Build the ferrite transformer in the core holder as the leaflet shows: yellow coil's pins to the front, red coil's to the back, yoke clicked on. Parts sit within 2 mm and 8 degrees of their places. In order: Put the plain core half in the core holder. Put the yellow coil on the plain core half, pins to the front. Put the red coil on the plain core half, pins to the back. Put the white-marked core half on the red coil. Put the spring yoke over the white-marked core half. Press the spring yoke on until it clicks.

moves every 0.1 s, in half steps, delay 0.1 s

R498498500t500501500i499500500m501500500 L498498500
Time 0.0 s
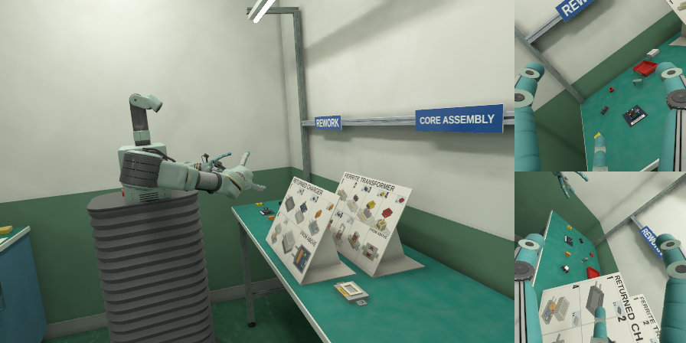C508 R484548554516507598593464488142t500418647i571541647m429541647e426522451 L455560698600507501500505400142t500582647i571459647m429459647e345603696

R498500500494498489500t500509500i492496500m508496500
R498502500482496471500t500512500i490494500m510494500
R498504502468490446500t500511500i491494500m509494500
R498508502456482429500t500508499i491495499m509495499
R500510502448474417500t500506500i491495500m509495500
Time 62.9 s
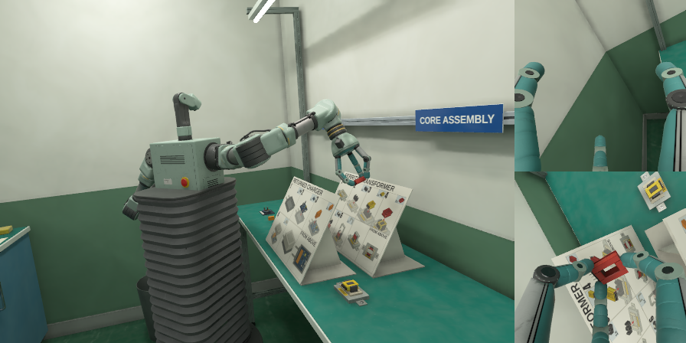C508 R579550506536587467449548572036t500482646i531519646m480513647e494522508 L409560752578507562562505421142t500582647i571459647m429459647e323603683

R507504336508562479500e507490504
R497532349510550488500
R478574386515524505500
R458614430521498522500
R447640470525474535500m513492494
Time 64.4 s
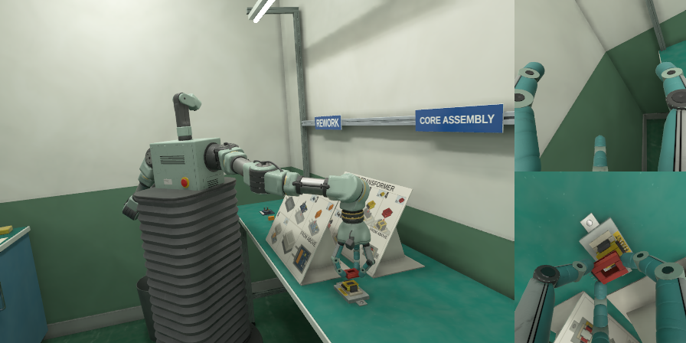C508 R560611473501600500438500578036t500482646i531519646m480512647e501545511 L409560752578507562562505421142t500582647i571459647m429459647e323603683

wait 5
R500496503
hold
hold
hold
R494500500500498500500
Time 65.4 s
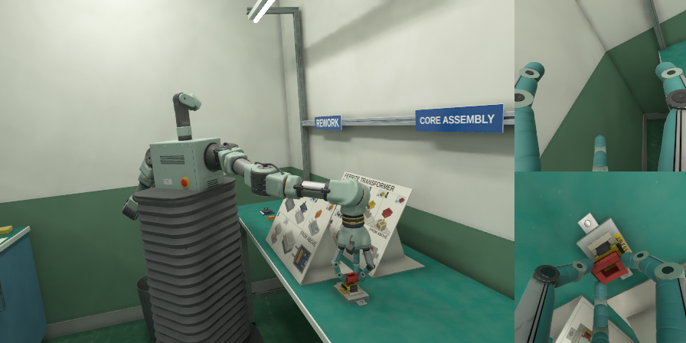C508 R560613473500600500438500578036t500482646i531519646m480512647e502546511 L409560752578507562562505421142t500582647i571459647m429459647e323603683

R492504500500496500500
R492510500i489494497m513492495
R494512500
R497510500500498500500
R497504500
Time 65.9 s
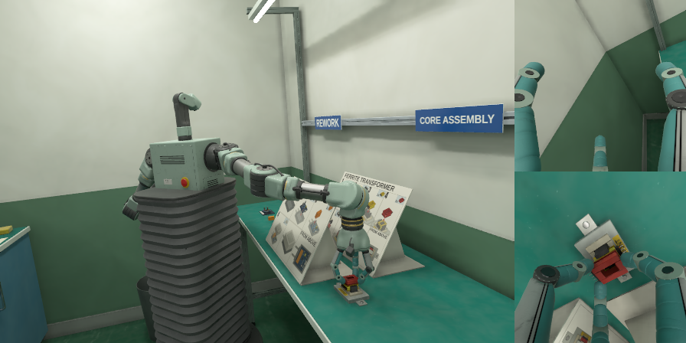C508 R560615473500600500436500577036t500482646i531518646m480512647e501547511 L409560752578507562562505421142t500582647i571459647m429459647e323603683

hold
hold
Rt500504499i494497499m507496498
R499496501t500501500i499500500m501500500
R499494501t500499500i501501500m499501500
Rt500497500i502501500m498501500
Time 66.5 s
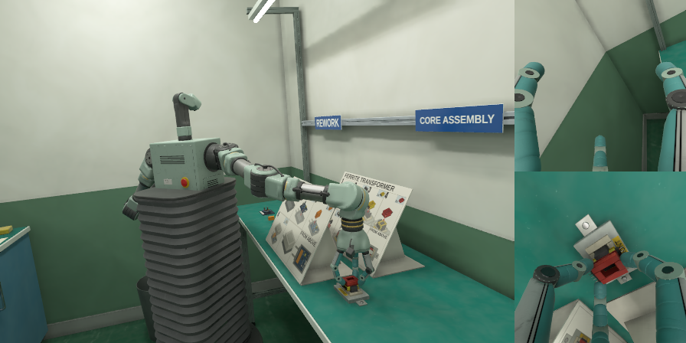C508 R560616473500600500436500577037t500481647i532519646m479512648e502547511 L409560752578507562562505421142t500582647i571459647m429459647e323603683

R497494500t500496500i503502500m497502500
R497492500t500488500i507504500m491505499
R497484500t500480500i514508500m485508499
R499470501t500475500i519511500m481511499
R503440503500500497500i513507500
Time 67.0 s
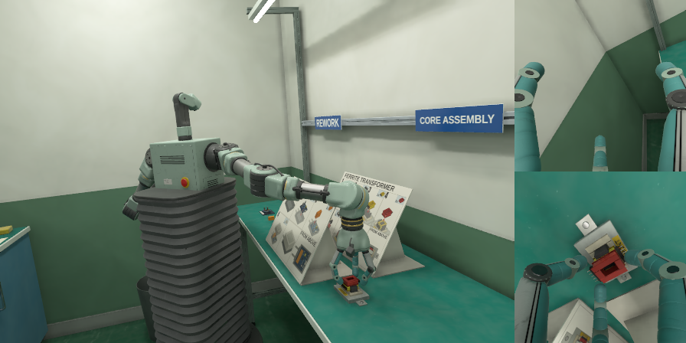C508 R560615473500600500436500577058t500469647i539523647m471517647e501547511 L409560752578507562562505421142t500582647i571459647m429459647e323603683

R508408506499500493500i505503500
R521374510498498486500i498499500e475440485
R535354517495496480500i496497500
R546342522494496473500t500499500i495497500
R553338524492496471500i494496500
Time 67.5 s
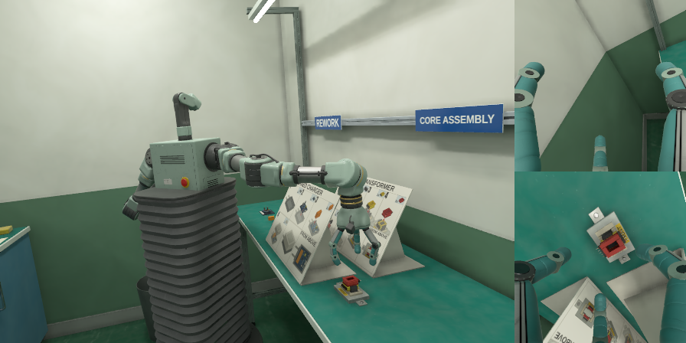C508 R563597474506600499435505576088t500451647i549529647m457525647e498537508 L409560752578507562562505421142t500582647i571459647m429459647e323603683

R554336526491496470500
R556338530491494470500e496436504
R553342544492492469500
R546354564495488472500
R531384600498480477500
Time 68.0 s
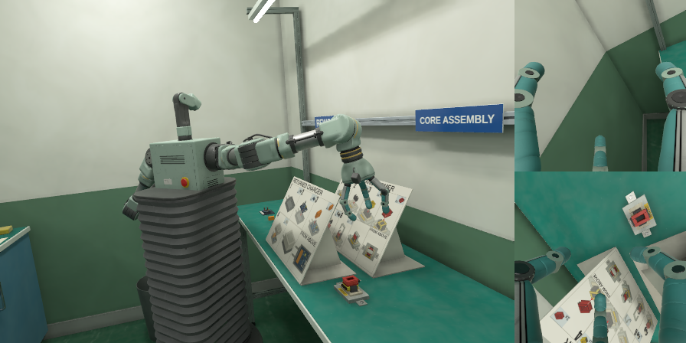C508 R574565480526596494435522573084t500450647i544525647m457525647e495523508 L409560752578507562562505421142t500582647i571459647m429459647e323603683

R513420631499474484500
R497458654499468490500e472504491
R486482665502466493500e476522489
R478496669503466497500e490528493
R477502671504466499500
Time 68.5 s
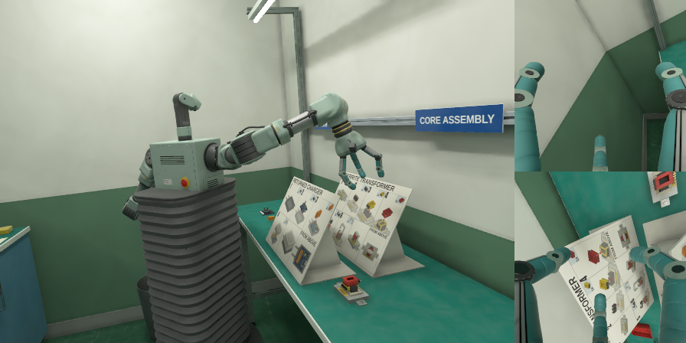C508 R578549505538593498427531561084t500450647i544525647m457525647e491519507 L409560752578507562562505421142t500582647i571459647m429459647e323603683

R478504672504464499500
R478506672504464496500
R478504672504464496500
R477504662504468496500e544524511
R484502617503476497500e541522511
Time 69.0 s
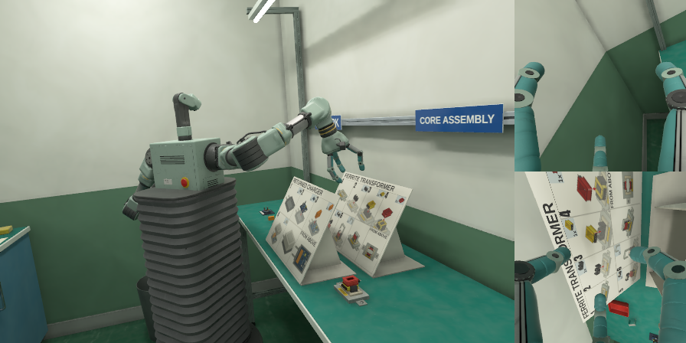C508 R573550543539592510414532540084t500450647i544525647m457525647e495524508 L409560752578507562562505421142t500582647i571459647m429459647e323603683

R490500565e527514508
Re511506503
hold
hold
hold
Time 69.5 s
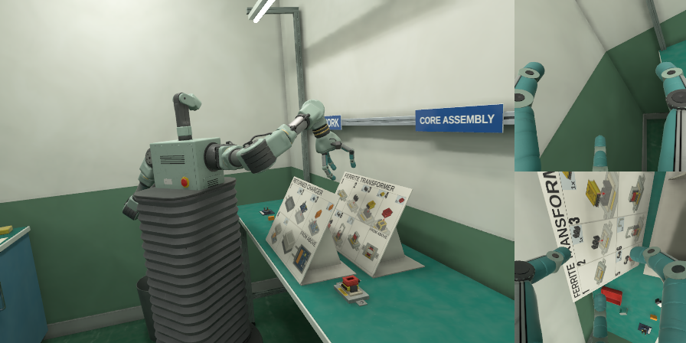C508 R572550555539591514412533533084t500450647i544525647m457525647e498526509 L409560752578507562562505421142t500582647i571459647m429459647e323603683

hold
R493500554501488499500
R486502607502478496500
R480504651502470493500
R478504666503468492500e588512543
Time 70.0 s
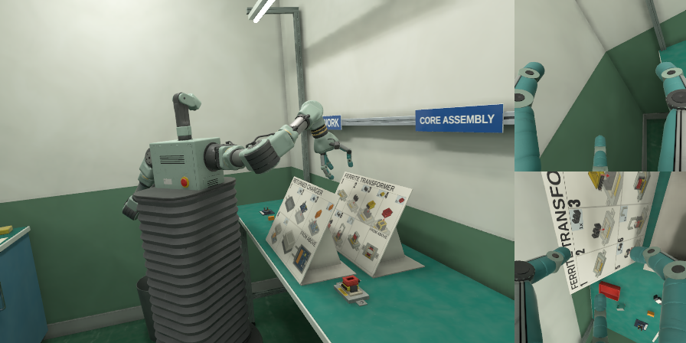C508 R571551565539591517410533527084t500450647i544525647m457525647e501527510 L409560752578507562562505421142t500582647i571459647m429459647e323603683

R477502671503466492500e599514552
R477502671503466489500e606510565
R477502671503466489500e610506575
R477504668503468489500e612504589
R476504669503468489500e613504602
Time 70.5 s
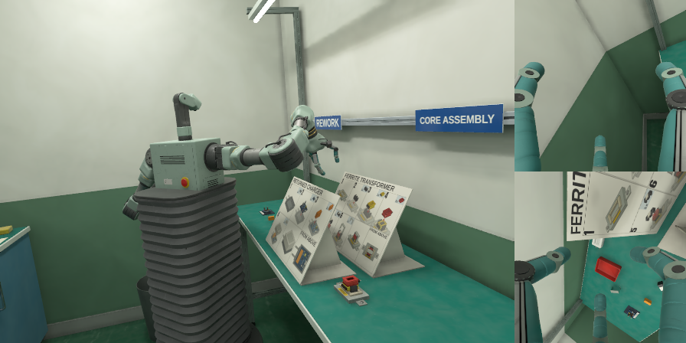C508 R567552599540588527408540507084t500450647i544525647m457525647e521528521 L409560752578507562562505421142t500582647i571459647m429459647e323603683

R476502669503468489500e610504613
R477504671503466486500
R477504671503468486500
R476504669503468486500
R476502669502468484500
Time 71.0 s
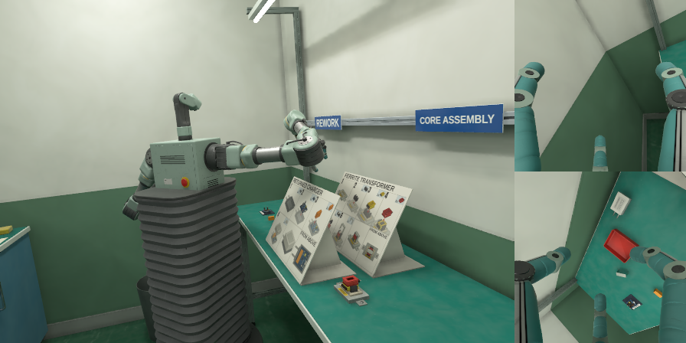C508 R563553634540584537413547487084t500450647i544525647m457525647e543529545 L409560752578507562562505421142t500582647i571459647m429459647e323603683

R470504666500466483500
R462504666496464482500e552510666 Le501500501
R438506655488458481500
R414506642478450480500
R386508621465440481500
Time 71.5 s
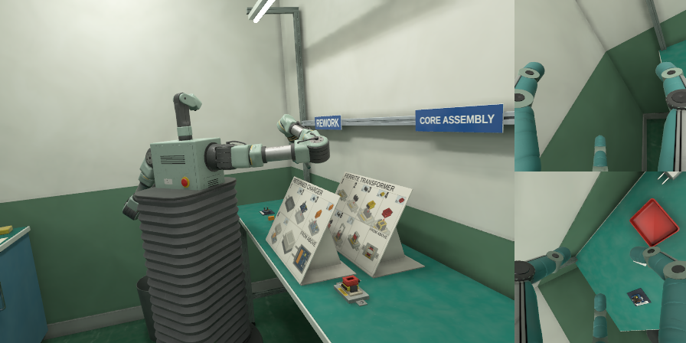C508 R555555668539581545425556464084t500450647i544525647m457525647e556532578 L409560752578507562562505421142t500582647i571459647m429459647e323603683

R366510602458434482500
R353512589454430483500
R348512581452428485500
R347512576452424487500
R347512576454422492500
